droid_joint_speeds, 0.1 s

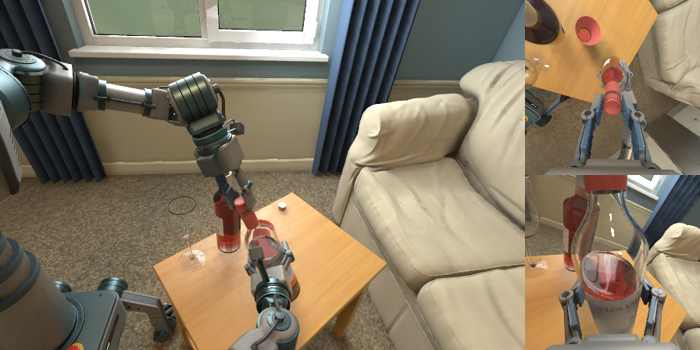R joints 69 28 -78 72 -35 41 -118, 594 28 649, 7 96 -27, 93 3 38, 72. L joints 83 24 -60 115 59 -104 138, 530 37 808, 35 -15 -92, 82 -42 38, 30. Torso joints 161. Camera 517 -371 1174, 10 80 -59, 99 -10 4

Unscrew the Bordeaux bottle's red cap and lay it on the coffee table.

[0.00, 0.00, 0.00, 0.00, 0.00, 0.00, 0.00, 0.35, -0.06, 0.01, 0.03, 0.05, -0.05, 0.01, 0.20, 1.00, 0.001]
